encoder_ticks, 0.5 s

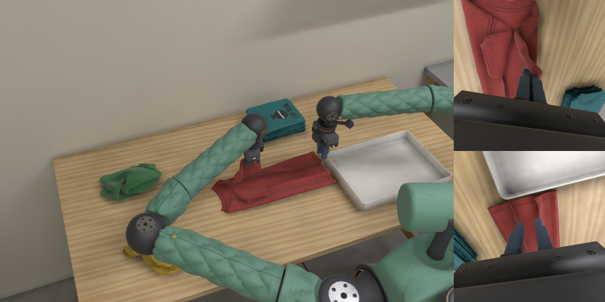R joints 106 36 -97 111 102 -87 -16, 692 -57 107, 0 0 -100, -100 0 0, 22. L joints 99 52 -88 115 87 -90 -37, 737 223 119, 22 0 -98, 96 -17 21, 3. Torso joints 464. Base. Camera -450 739 1389, 68 -25 -68, -35 -94 -1
3254,2455,942,3316,3212,1054,1872,22,3178,2643,1043,3357,3041,1024,1625,3,464,0,0,2048

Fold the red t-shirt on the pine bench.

3255,2455,942,3317,3212,1054,1873,22,3175,2550,1038,3151,3128,963,1516,0,464,0,0,2048
